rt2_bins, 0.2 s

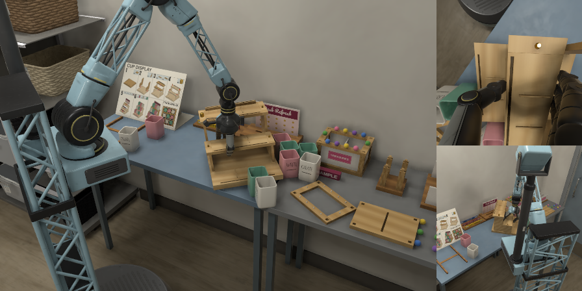R 622 -42 127, 0 1 -100, 41 91 1, 93, tips 0 -15 175, 30 99 173, 0 101 173, -30 101 173. Base. Camera -137 -1249 1020, 43 74 -52, 85 -52 -3

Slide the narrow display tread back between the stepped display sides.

0 123 133 128 128 128 128 125 128 128 128 128 128 128 128 128 128 128 128 128 128 128 128
